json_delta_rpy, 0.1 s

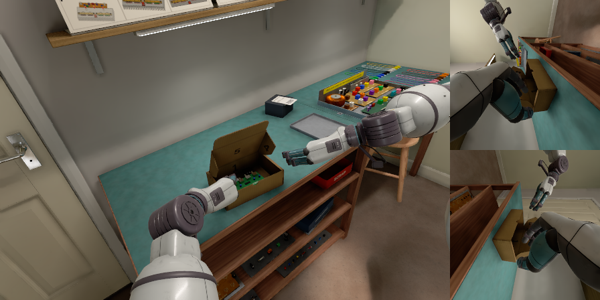R 604 -32 929, 83 -1 -55, 9 99 11, 41, tips 21 27 153, 30 89 155, 6 89 154. L 650 270 925, 80 -21 -56, 18 98 -11, 42, tips 22 -26 153, 30 -89 155, 6 -88 155. Base. Camera 159 499 1431, 72 -42 -56, -57 -82 -11

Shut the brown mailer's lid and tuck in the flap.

{"right": {"position": {"x": 0.0, "y": -3.7, "z": 3.6}, "rotation": {"roll": 0.2, "pitch": 3.4, "yaw": 0.0}}, "left": {"position": {"x": 12.2, "y": 2.2, "z": 1.2}, "rotation": {"roll": 0.9, "pitch": 3.8, "yaw": 0.4}}}
